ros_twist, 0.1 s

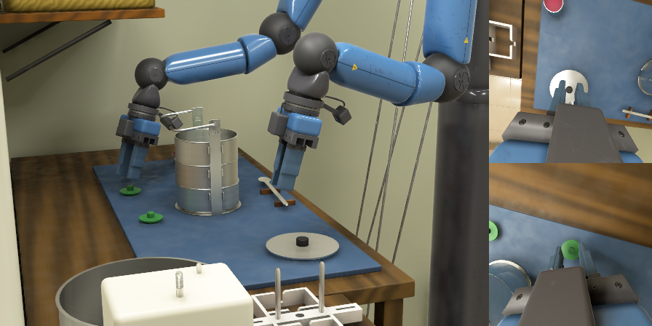R 651 -151 61, 31 14 -94, 42 -91 1, 32. L 453 304 145, 26 -1 -97, -1 -100 1, 20. Base. Camera 905 1519 523, -29 -92 -26, -95 30 -1

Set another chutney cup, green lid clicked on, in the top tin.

right_twist: {linear: {x: 0.000, y: 0.000, z: 0.000}, angular: {x: 0.00, y: 0.00, z: 0.00}}
right_gripper: {position: 0.032}
left_twist: {linear: {x: 0.000, y: 0.000, z: 0.000}, angular: {x: 0.00, y: 0.00, z: 0.00}}
left_gripper: {position: 0.020}
cmd_vel: {linear: {x: 0.000, y: 0.000}, angular: {z: 0.00}}
